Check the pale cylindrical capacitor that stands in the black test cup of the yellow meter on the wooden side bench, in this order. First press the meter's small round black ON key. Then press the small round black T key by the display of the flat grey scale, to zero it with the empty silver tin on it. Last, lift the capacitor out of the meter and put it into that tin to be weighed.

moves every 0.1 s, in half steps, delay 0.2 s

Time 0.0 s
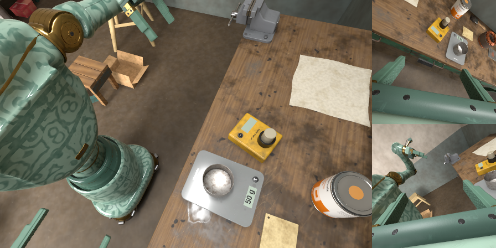C563 R441599252534506594587537466110e372647209 L475594367554573459472469409110e437607437

hold
L510506494
L525520481502502499489
L540536466505506496500
L552548453506508493486
R498498501 L562552445505508491500
L567548443507508491490
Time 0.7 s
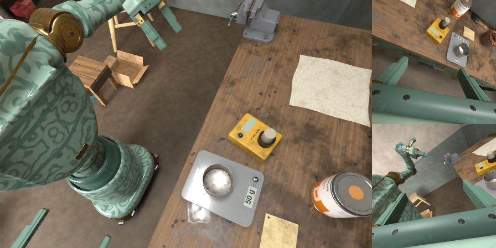C563 R441600252534506594587537466110e372647209 L481600362554574459469472409089e437606437

L561542447507508491500
L551534460505506491500e485320500
L544528465504506494500e497334475
L547532455504510494489e528378448
L557540445505512491500
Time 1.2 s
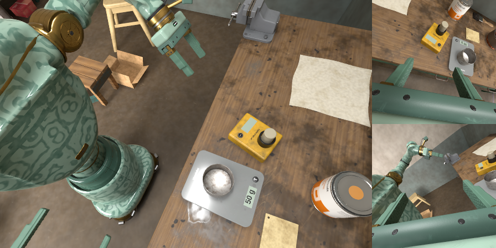C563 R441599252534506594587537466110e372647209 L497611349557572461462481410079e437579438

L563546438507512491490
L562550434507512491500
L558554436507512491490
L553560440507512491500
L550568443507510491490
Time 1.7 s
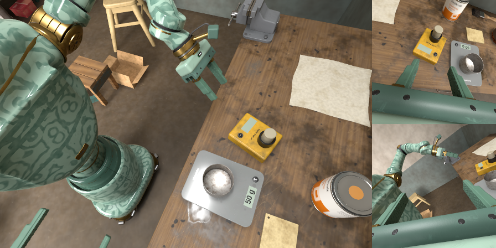C563 R441599252534506594587537466110e372647209 L512623335558571460452490413048e451557420

L544574448505510491500
L537578453504508494496
L534578461504506494500
L527568470
L519548482499502498500
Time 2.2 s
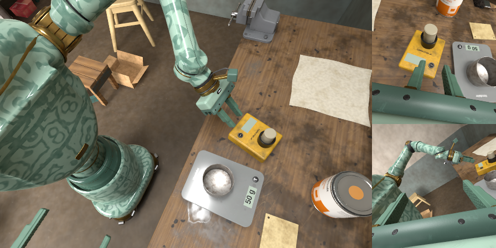C563 R441599252534506594587537466110e372647209 L525643321559570460445499417034e468564401

L509528490
L503512497
hold
hold
hold
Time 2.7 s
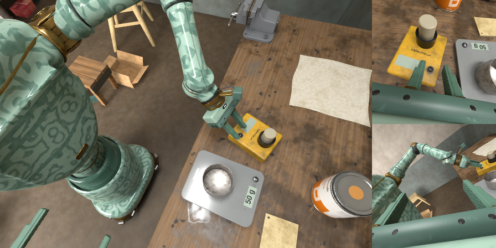C563 R441599252534506594587537466110e372647209 L528652318559570460444500417034e473572394

hold
hold
L498498501
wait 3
L500500500500500500466
L502504499
L504506500
L504506500
L503508501
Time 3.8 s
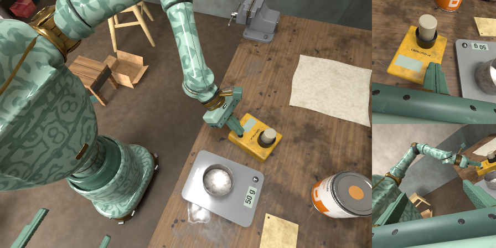C563 R441599252534506594587537466110e372647209 L529653318559570460444500417000e473573394

L503508501
L503508501
L503508501
L503510501
L500508500
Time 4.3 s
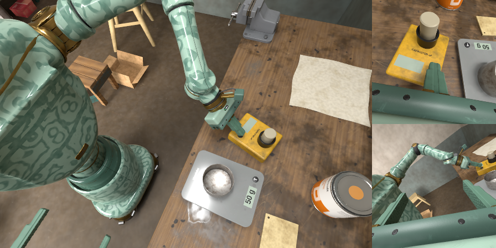C563 R441599252534506594587537466110e372647209 L530655318559570460444500417000e474574394

L498508501
L498508501
L500508500
L498510501
L498498501
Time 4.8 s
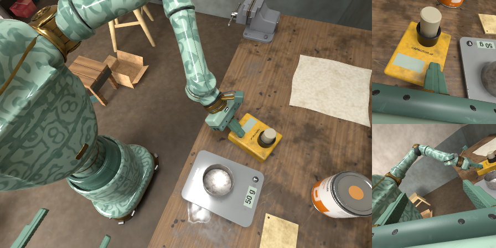C563 R441599252534506594587537466110e372647209 L530657318559570460444500417000e474576394

hold
hold
L500500500
hold
hold
L500486500
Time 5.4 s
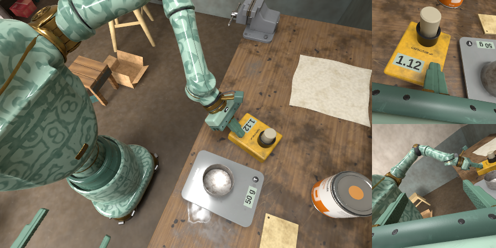C563 R441599252534506594587537466110e372647209 L530657318559570460444500417000e474576394

L498476501
L498480501
hold
L500498500
hold
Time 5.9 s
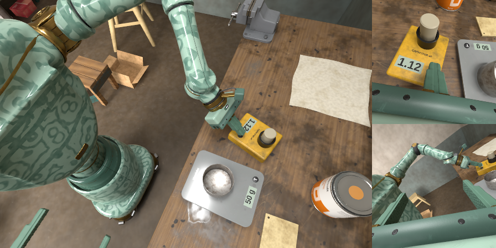C563 R441599252534506594587537466110e372647209 L530654318559570460444500417000e474574394

L499496498500502500500
L501488482502510499500
L504482462503520501500
L504482445503526503500
L502486441503530503500e508478449
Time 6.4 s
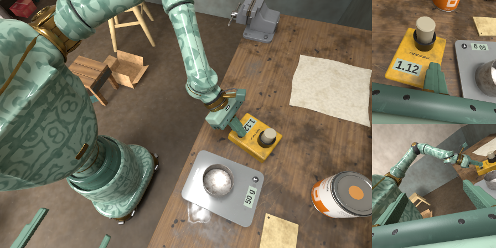C563 R441599252534506594587537466110e372647209 L530653315557570457440500420000e474573393

L502492445503530503500e507484452
L504498451501528502500e506494457
L505500453500524500500e510518470
L504504455501520502500e512538487
L500504468501516502500e508536499
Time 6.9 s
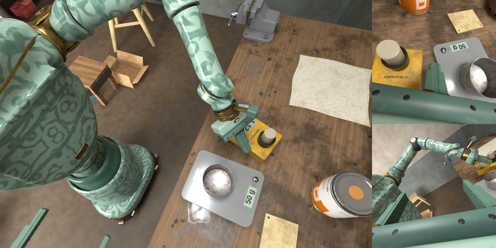C563 R441600252534506594587537466110e372647209 L532651301543573446421500438000e475568380

L498502486
hold
hold
L498500501
hold
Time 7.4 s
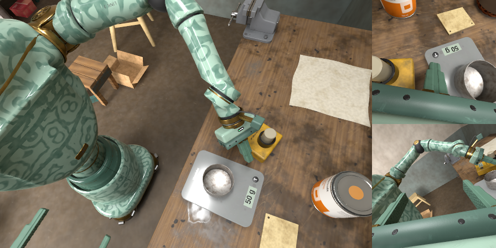C563 R441599252534506594587537466110e372647209 L532651295537573443416500446000e477574378

hold
R498500501
R500504500e491498489 L500498500
R500510500e485500478 Le501502504
R500518500e486506476 L498496501e502502506
R500522500e487512477 Le501504508
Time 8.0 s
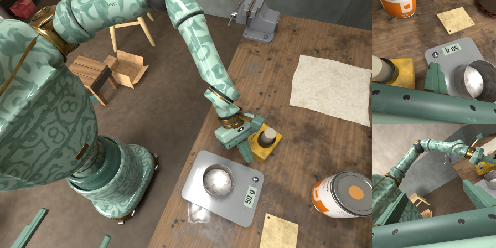C563 R441600252534506594587537466110e372647208 L532652295537573443416500446000e477574378

R500526500e489516478 Le501506508
R500530500e489522478 Le502510510
R500536500e492528480 Le503512512
R500538500e493532481 Le503514512
R498540501e493532481 Le503516512
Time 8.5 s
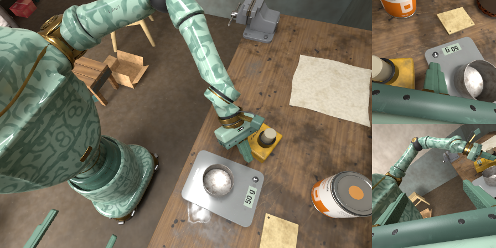C563 R441607252534506594586537466110e368650202 L532651295537573443416500446000e478576380

R498542501e493534481 L499496503e503516514
R498542501e495536483 Le503518514
R500542500e495536483 Le503522512
R500540500e496534484 Le503522512
R498538501e496532484 Le502522510
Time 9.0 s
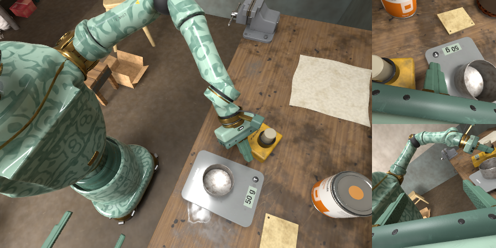C563 R441618252534506594586537466110e366659197 L532651295537573443416500446000e479580383

R498534501e496530484 L498500501e504522509
R498530501e497526486 Le503520507
R498526501e496522489 L500500500e502518506
R496520501e496516489 Le501514504
R496516501e494510490
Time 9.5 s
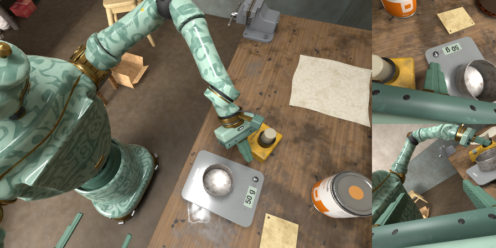C563 R441628252534506594586537466110e365668193 L532651295537573443416500446000e479586386

R498510501e494502491 L500502500
R498504501e495496493
L498500501
hold
hold
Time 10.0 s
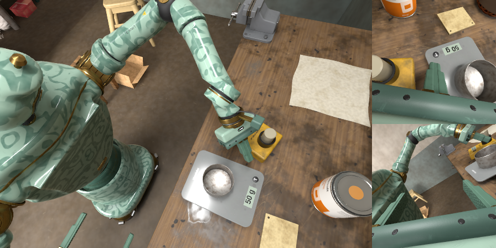C563 R441632252534506594586537466110e364669190 L532652295537573443416500446000e479588387

L510508481502506499500
L518516460503512501500
L525528449503516501500
L525536449501516502500
L519536462501512502500
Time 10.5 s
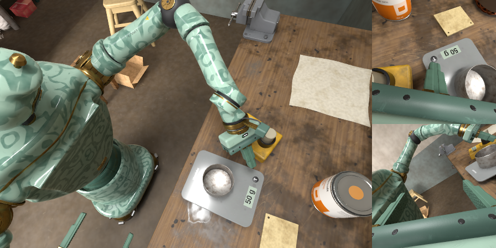C563 R441632252534506594586537466110e364669190 L535654290533574442413500451000e482591383

L510534477
L504524490
L502518499
L499514503
L498512501
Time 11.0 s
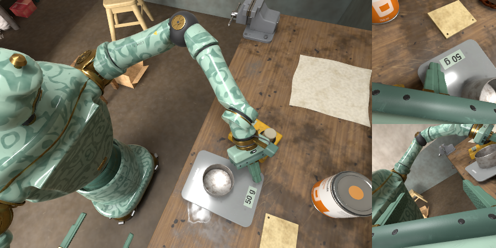C563 R441632252534506594586537466110e364669190 L539662283528575440410500457000e487599374

hold
L498504501500500500500
L498496501
L498484501
L498474501
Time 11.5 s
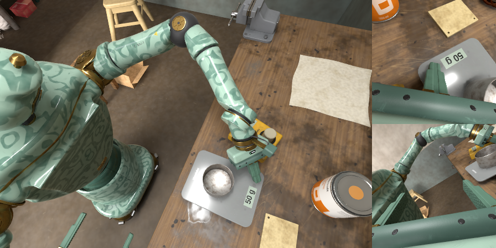C563 R441632252534506594586537466110e364669190 L539664283529574440410500457000e487600374

L500470500
L498482501
L498494501
hold
hold
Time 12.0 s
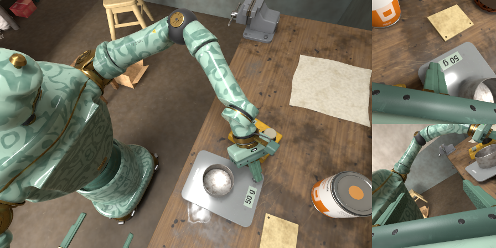C563 R441632252534506594587537466110e364669190 L538659283529575440410500457000e486598375

L498476512500496500500
L496448523499492498522e486474525
L489422537499486498500e477462539
L484408545497480499540e472460548
L480402553497476499500e462452554
L482406561497476499517
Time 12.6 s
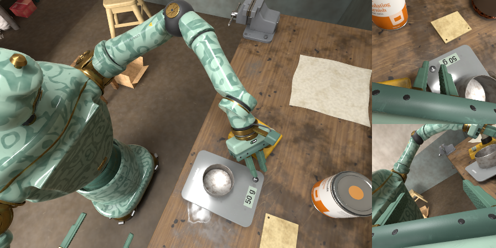C563 R441632252534506594586537466110e364669190 L538649287533574441412500452022e483592380

L491434579497476499500
L504468591499476498500
L526512586499478498500
L542546572499482498500
L543554547499490498500
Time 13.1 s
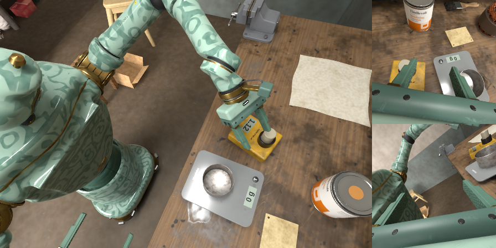C563 R441632252534506594587537466110e364669190 L535630305546572448425500434066e473583396

L532542530500496500500
L517520515500498500500
L504506505e503510503
hold
hold
